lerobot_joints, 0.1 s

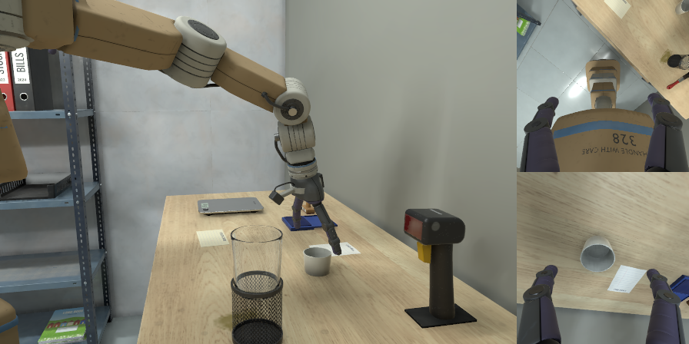R joints 88 2 128 45 48 12 150, 559 -431 85, 27 -6 -96, 47 88 8, 126, tips 0 -75 146, 0 74 147. L joints 159 -15 -114 74 -65 75 -88, 284 -9 491, 0 0 -100, 0 -100 0, 126, tips 0 75 146, 0 -74 147. Torso joints 674. Camera -177 -787 375, 81 56 -18, 57 -82 -1
{"right_j1.pos": 87.6, "right_j2.pos": 2.5, "right_j3.pos": 127.5, "right_j4.pos": 45.5, "right_j5.pos": 47.6, "right_j6.pos": 11.9, "right_j7.pos": 149.9, "right_grip.pos": 100, "right_thumb_x.pos": 0.0, "right_thumb_y.pos": -74.8, "right_thumb_z.pos": 146.0, "right_index_x.pos": 0.0, "right_index_y.pos": 73.6, "right_index_z.pos": 146.9, "left_j1.pos": 159.2, "left_j2.pos": -15.4, "left_j3.pos": -113.9, "left_j4.pos": 73.9, "left_j5.pos": -64.8, "left_j6.pos": 75.4, "left_j7.pos": -87.6, "left_grip.pos": 100, "left_thumb_x.pos": 0.0, "left_thumb_y.pos": 74.6, "left_thumb_z.pos": 146.0, "left_index_x.pos": 0.0, "left_index_y.pos": -74.1, "left_index_z.pos": 146.5, "t1.pos": 673.7}

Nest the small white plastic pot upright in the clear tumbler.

{"right_j1.pos": 87.7, "right_j2.pos": 2.5, "right_j3.pos": 127.5, "right_j4.pos": 45.5, "right_j5.pos": 47.6, "right_j6.pos": 11.9, "right_j7.pos": 149.8, "right_grip.pos": 90, "right_thumb_x.pos": 0.0, "right_thumb_y.pos": -56.8, "right_thumb_z.pos": 153.0, "right_index_x.pos": 0.0, "right_index_y.pos": 64.6, "right_index_z.pos": 150.9, "left_j1.pos": 159.2, "left_j2.pos": -15.4, "left_j3.pos": -113.9, "left_j4.pos": 73.9, "left_j5.pos": -64.8, "left_j6.pos": 75.4, "left_j7.pos": -87.6, "left_grip.pos": 100, "left_thumb_x.pos": 0.0, "left_thumb_y.pos": 74.6, "left_thumb_z.pos": 146.0, "left_index_x.pos": 0.0, "left_index_y.pos": -74.1, "left_index_z.pos": 146.5, "t1.pos": 673.7}
